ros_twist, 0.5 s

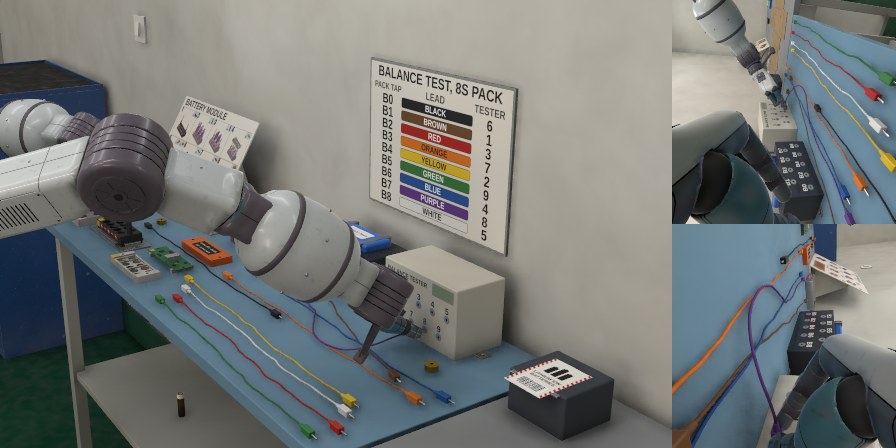R 935 -520 43, 78 4 -62, 0 100 7, 0, tips 22 44 153, 24 71 155, 9 56 78. L 757 38 164, 79 -7 -61, 1 100 -9, 5, tips 21 -40 153, 24 -76 155, 8 -55 93. Base. Camera -26 -1702 763, 53 78 -32, 83 -56 0

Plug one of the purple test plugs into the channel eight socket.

right_twist: {linear: {x: 0.000, y: 0.000, z: -0.001}, angular: {x: 0.00, y: 0.00, z: 0.00}}
right_gripper: {position: 0.000}
right_thumb: {thumb_x: -0.001, thumb_y: 0.018, thumb_z: -0.008}
right_index: {index_x: 0.003, index_y: -0.020, index_z: -0.008}
right_middle: {middle_x: 0.000, middle_y: 0.000, middle_z: 0.000}
left_twist: {linear: {x: 0.000, y: 0.000, z: 0.000}, angular: {x: 0.00, y: 0.00, z: 0.00}}
left_gripper: {position: 0.005}
left_thumb: {thumb_x: 0.000, thumb_y: 0.000, thumb_z: 0.000}
left_index: {index_x: 0.000, index_y: 0.000, index_z: 0.000}
left_middle: {middle_x: 0.000, middle_y: 0.000, middle_z: 0.000}
cmd_vel: {linear: {x: 0.000, y: 0.000}, angular: {z: 0.000}}
